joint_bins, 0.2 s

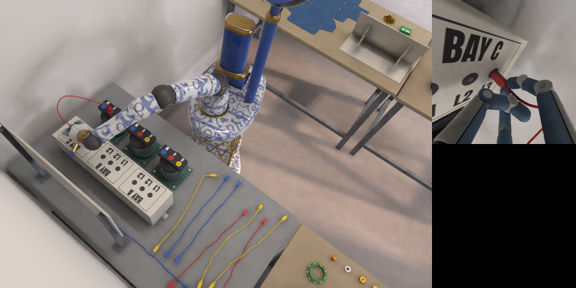R joints 21 57 -18 60 -44 61 100, 527 -487 170, -25 -76 -60, -19 -57 80, 19, tips 0 28 101, 9 8 141, -9 8 141. Torso joints 511. Base. Camera 1003 319 1488, -47 -13 -87, -42 91 8

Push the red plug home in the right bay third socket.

129 125 128 128 128 129 125 0 128 128 128 128 128 128 128 128 128 128 128 128 128
